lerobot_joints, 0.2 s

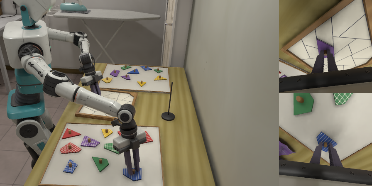R joints 100 77 -122 47 -82 66 -135, 387 -770 36, 6 -22 -97, 97 26 0, 23. L joints 79 -10 -94 87 66 -73 44, 372 -205 39, 18 -28 -94, 83 56 -1, 12. Torso joints 379. Base. Camera 120 -1442 832, 33 80 -51, 93 -36 4
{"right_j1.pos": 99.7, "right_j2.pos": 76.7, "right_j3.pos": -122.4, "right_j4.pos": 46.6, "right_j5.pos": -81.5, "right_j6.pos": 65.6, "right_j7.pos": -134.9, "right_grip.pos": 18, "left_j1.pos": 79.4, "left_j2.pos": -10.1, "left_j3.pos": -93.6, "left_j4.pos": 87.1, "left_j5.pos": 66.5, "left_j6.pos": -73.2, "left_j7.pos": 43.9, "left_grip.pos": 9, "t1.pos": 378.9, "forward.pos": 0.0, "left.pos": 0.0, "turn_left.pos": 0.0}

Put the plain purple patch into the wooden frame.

{"right_j1.pos": 98.9, "right_j2.pos": 76.7, "right_j3.pos": -122.4, "right_j4.pos": 46.6, "right_j5.pos": -81.1, "right_j6.pos": 64.8, "right_j7.pos": -134.9, "right_grip.pos": 18, "left_j1.pos": 79.2, "left_j2.pos": -10.0, "left_j3.pos": -93.9, "left_j4.pos": 87.2, "left_j5.pos": 66.2, "left_j6.pos": -73.0, "left_j7.pos": 44.0, "left_grip.pos": 0, "t1.pos": 378.9, "forward.pos": -0.2, "left.pos": 0.0, "turn_left.pos": 0.0}
